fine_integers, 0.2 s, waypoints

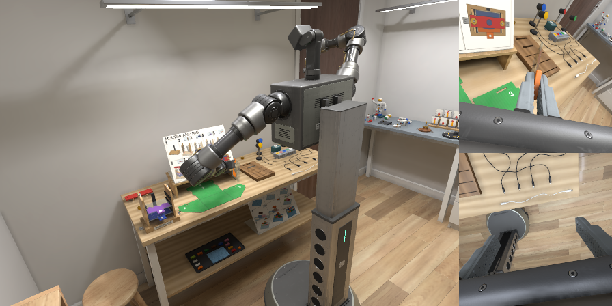R 426 -467 534, 0 0 -100, 0 -100 0, 110. L 437 212 214, 51 -79 -34, -76 -60 25, 6. Base. Camera -723 960 840, 78 -50 -37, -56 -82 -8
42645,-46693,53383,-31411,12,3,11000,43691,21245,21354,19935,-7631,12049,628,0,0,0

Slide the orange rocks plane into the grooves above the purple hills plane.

42684,-46798,53324,-31418,20,2,11000,41591,25911,20723,19405,-4615,13348,28,-5,0,-1
